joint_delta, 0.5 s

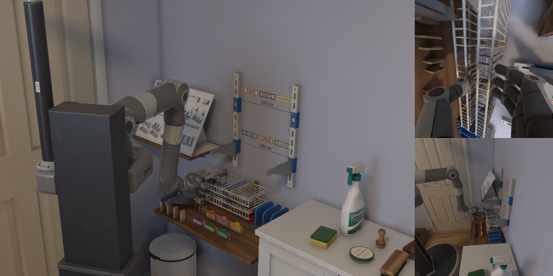R joints 12 83 8 100 47 -86 18, 692 -156 124, 79 -47 -39, 34 -19 92, 42, tips 0 -34 176, 30 31 178, 0 32 178, -30 32 178. Torso joints 929. Base. Camera -1366 -697 1131, 91 25 -34, 26 -97 0

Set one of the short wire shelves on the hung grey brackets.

R500503498489495511495492t500505500i500495500m500496500r500496500 B500500500
